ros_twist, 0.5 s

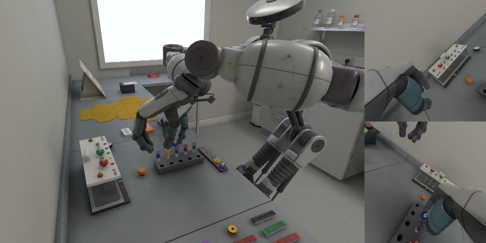R 608 244 114, 0 -1 -100, 94 33 -1, 10, tips 22 36 153, 24 79 155, 9 55 80. L 684 489 247, 0 0 -100, -100 0 0, 26, tips 22 -35 153, 34 -81 155, 9 -81 155. Base. Camera 704 1020 544, -15 -90 -40, -99 16 1

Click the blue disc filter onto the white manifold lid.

right_twist: {linear: {x: 0.226, y: 0.023, z: 0.043}, angular: {x: 0.00, y: 0.01, z: -0.11}}
right_gripper: {position: 0.000}
right_thumb: {thumb_x: 0.000, thumb_y: 0.000, thumb_z: 0.000}
right_index: {index_x: 0.000, index_y: 0.000, index_z: 0.000}
right_middle: {middle_x: 0.000, middle_y: 0.002, middle_z: -0.003}
left_twist: {linear: {x: 0.000, y: 0.000, z: 0.000}, angular: {x: 0.00, y: 0.00, z: 0.00}}
left_gripper: {position: 0.026}
left_thumb: {thumb_x: 0.000, thumb_y: 0.000, thumb_z: 0.000}
left_index: {index_x: 0.000, index_y: 0.000, index_z: 0.000}
left_middle: {middle_x: 0.000, middle_y: 0.000, middle_z: 0.000}
cmd_vel: {linear: {x: 0.000, y: 0.000}, angular: {z: 0.000}}
